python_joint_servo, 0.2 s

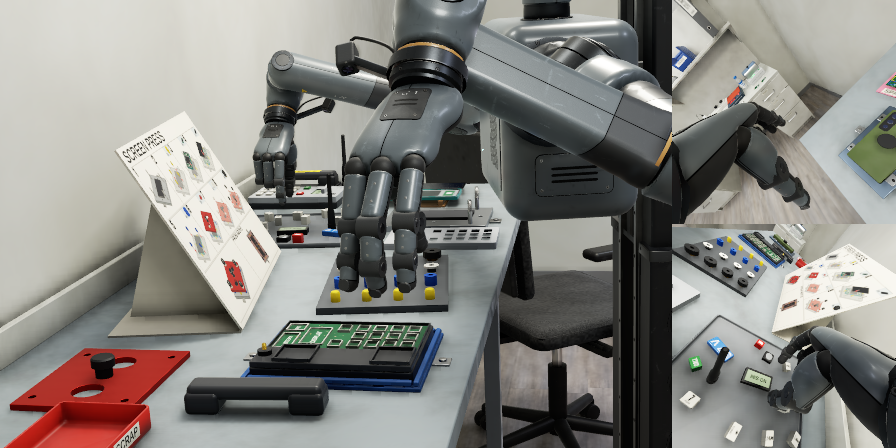R joints 7 69 12 84 103 -98 -73, 463 -517 82, -1 -1 -100, 30 95 -2, 27, tips 17 16 124, 26 76 125, 6 44 75, -13 40 67. L joints -42 60 64 134 52 -105 61, 283 597 249, -1 2 -100, -39 -92 -1, 96, tips 17 13 122, 29 -106 123, 6 -107 125, -18 -107 121. Torso joints 639. Base. Camera 297 1381 460, 4 -97 -23, -100 -2 -6
right.servo_j([0.130, 1.210, 0.209, 1.463, 1.792, -1.708, -1.274])
right.gripper.move(0.027)
right.move_thumb(0.017, 0.016, 0.124)
right.move_index(0.026, 0.076, 0.125)
right.move_middle(0.006, 0.044, 0.075)
right.move_ring(-0.013, 0.040, 0.067)
left.servo_j([-0.728, 1.055, 1.115, 2.335, 0.916, -1.838, 1.070])
left.gripper.move(0.096)
left.move_thumb(0.017, 0.013, 0.122)
left.move_index(0.029, -0.106, 0.123)
left.move_middle(0.006, -0.107, 0.125)
left.move_ring(-0.018, -0.107, 0.121)
torso.move(0.639)
base.move(0.000, 0.000, 0.000)

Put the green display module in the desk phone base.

right.servo_j([0.095, 1.197, 0.218, 1.483, 1.785, -1.690, -1.280])
right.move_thumb(0.017, 0.016, 0.123)
right.move_index(0.026, 0.077, 0.125)
right.move_middle(0.006, 0.043, 0.075)
right.move_ring(-0.013, 0.040, 0.066)
left.servo_j([-0.728, 1.055, 1.116, 2.336, 0.916, -1.839, 1.070])
